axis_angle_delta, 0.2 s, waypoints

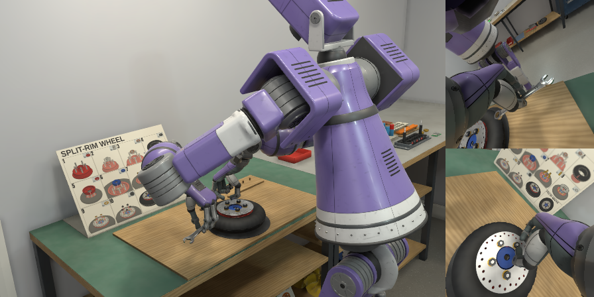R 407 8 77, -18 -2 -98, 94 29 -17, 9, tips 18 30 107, 18 64 108, 6 43 74, -10 40 66. L 302 217 102, 0 -1 -100, 97 23 0, 8, tips 16 -35 124, 23 -58 126, 6 -57 125, -10 -43 55. Base. Camera -591 967 709, 69 -65 -31, -70 -71 -5

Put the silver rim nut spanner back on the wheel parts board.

right position: 0.0 0.0 0.0; gripper: 0.9; thumb: 0.0 0.0 0.0; index: 0.0 0.0 0.0; middle: 0.0 0.0 0.0; ring: 0.0 0.0 0.0
left position: -0.5 0.8 -3.2; rotation: 0.12 0.01 -0.99 4.0; gripper: 0.0; thumb: 0.1 -2.1 -0.8; index: -0.1 1.1 -0.4; middle: 0.0 0.8 -0.3; ring: 0.0 0.0 0.0
base: 0.0 0.0 0.0
